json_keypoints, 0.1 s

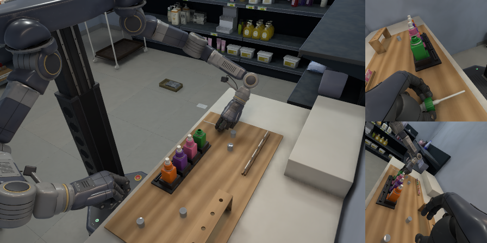R 465 -346 231, 12 32 -94, 32 88 34, 36, tips 15 22 124, 24 72 125, 6 72 125, -10 40 66, -22 40 59. L 464 267 27, -34 -4 -94, -10 100 0, 24, tips 15 -25 125, 24 -64 126, 6 -65 126, -10 -41 65, -21 -39 60. Base. Camera 859 -578 803, -45 63 -63, 84 55 -5
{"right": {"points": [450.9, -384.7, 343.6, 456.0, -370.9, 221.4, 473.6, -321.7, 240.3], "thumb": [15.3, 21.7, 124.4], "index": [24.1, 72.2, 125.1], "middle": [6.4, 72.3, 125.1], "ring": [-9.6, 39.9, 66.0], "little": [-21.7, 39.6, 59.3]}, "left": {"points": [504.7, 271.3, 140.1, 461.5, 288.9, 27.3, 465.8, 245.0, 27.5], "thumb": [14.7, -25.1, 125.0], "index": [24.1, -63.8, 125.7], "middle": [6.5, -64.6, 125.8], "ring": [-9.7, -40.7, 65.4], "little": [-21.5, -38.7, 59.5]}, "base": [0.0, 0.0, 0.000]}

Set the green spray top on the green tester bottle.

{"right": {"points": [451.0, -384.6, 343.7, 456.0, -370.7, 221.4, 473.6, -321.7, 240.3], "thumb": [15.2, 21.8, 124.4], "middle": [6.3, 72.4, 125.1], "ring": [-9.7, 39.8, 65.9], "little": [-21.3, 39.5, 58.7]}, "left": {"points": [504.7, 271.6, 140.0, 462.4, 280.6, 27.2, 465.0, 253.8, 27.3], "thumb": [16.7, -43.1, 121.0], "index": [23.1, -54.8, 123.7], "middle": [6.5, -60.6, 123.8], "ring": [-9.7, -40.6, 62.4], "little": [-20.5, -38.7, 56.5]}, "base": [0.0, 0.1, 0.000]}
